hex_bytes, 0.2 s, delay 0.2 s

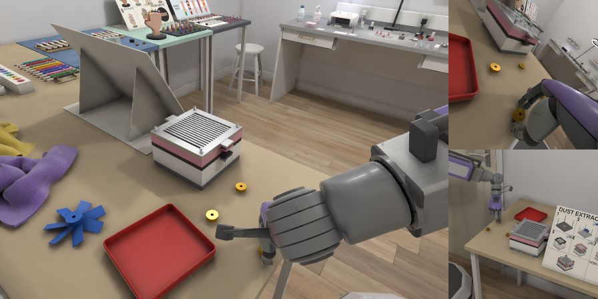R 97 440 311, 0 100 0, 14 0 99, 37, tips 15 21 121, 24 73 123, 6 73 123, -9 32 76, -19 32 69. Base. Camera 1216, 3 58 81, 100 -5 0

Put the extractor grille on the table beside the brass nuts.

8028026EC8008008009A5800800800800800800800800800800800800800800800800800800
